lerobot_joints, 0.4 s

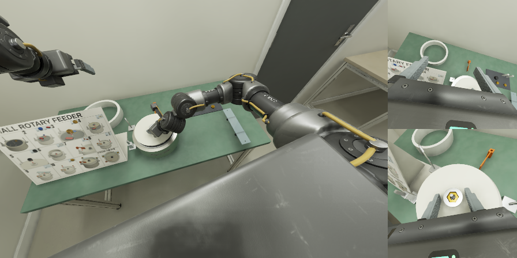R joints 70 20 -92 110 -46 -54 -62, 542 10 933, 60 40 -69, 56 -83 0, 57. L joints 138 24 -124 119 -57 -16 -2, 604 180 1233, 74 -4 -67, -5 -100 0, 110. Torso joints 790. Base. Camera 115 -28 1473, 51 -22 -83, -40 -92 0
{"right_j1.pos": 69.6, "right_j2.pos": 19.8, "right_j3.pos": -91.6, "right_j4.pos": 110.3, "right_j5.pos": -45.7, "right_j6.pos": -54.2, "right_j7.pos": -61.6, "right_grip.pos": 52, "left_j1.pos": 137.7, "left_j2.pos": 23.8, "left_j3.pos": -124.2, "left_j4.pos": 119.4, "left_j5.pos": -57.2, "left_j6.pos": -16.2, "left_j7.pos": -1.6, "left_grip.pos": 100, "t1.pos": 789.5, "forward.pos": 0.0, "left.pos": 0.0, "turn_left.pos": 0.0}

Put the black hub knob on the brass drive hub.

{"right_j1.pos": 73.3, "right_j2.pos": 20.1, "right_j3.pos": -88.9, "right_j4.pos": 113.7, "right_j5.pos": -55.7, "right_j6.pos": -52.7, "right_j7.pos": -52.0, "right_grip.pos": 52, "left_j1.pos": 137.7, "left_j2.pos": 23.8, "left_j3.pos": -124.1, "left_j4.pos": 119.5, "left_j5.pos": -57.2, "left_j6.pos": -16.2, "left_j7.pos": -1.5, "left_grip.pos": 100, "t1.pos": 789.7, "forward.pos": 0.0, "left.pos": 0.0, "turn_left.pos": 0.0}
